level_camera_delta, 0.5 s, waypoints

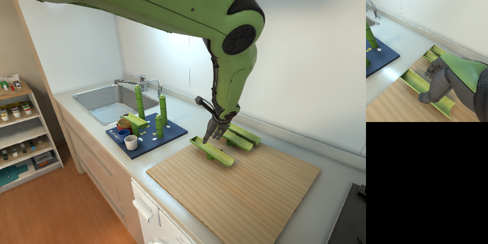R 89 421 639, -37 93 9, 52 12 84, 51, tips 15 14 124, 21 79 125, 4 80 125, -12 81 122. Base. Camera 532, -1 48 88, 100 3 0

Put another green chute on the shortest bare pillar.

R509525500509532503499t500501500i500499500m500500500r500500500 B500500500
